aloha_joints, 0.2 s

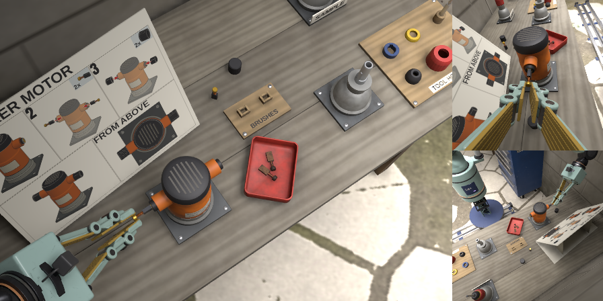R joints -48 62 63 139 -86 159, 785 501 129, 23 -72 -66, -95 -2 -31, 10. Torso joints 148. Base. Camera 536 493 1059, 27 -22 -94, -55 -83 4
[-0.833, 1.082, 1.096, 2.426, -1.507, 2.772, 0.06, 0.148, 0.000, 0.000, 0.000]

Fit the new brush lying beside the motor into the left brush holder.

[-0.827, 1.073, 1.117, 2.423, -1.494, 2.778, 0.00, 0.148, 0.000, 0.000, 0.000]
